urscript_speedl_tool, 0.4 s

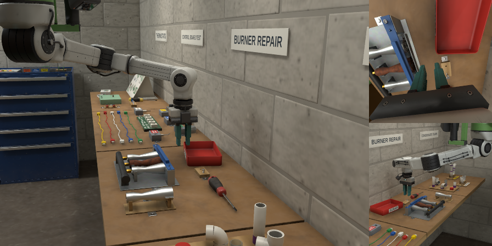R -3 377 1284, 0 100 0, 97 0 23, 23. Base. Camera 481, 0 23 97, 100 -1 0

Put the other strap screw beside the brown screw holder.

speedl(in_tool([0.225, -0.148, -0.009, 0.00, 0.00, 0.00]), a=5)
rq_move(193)
set_base([0.000, 0.000, 0.000])
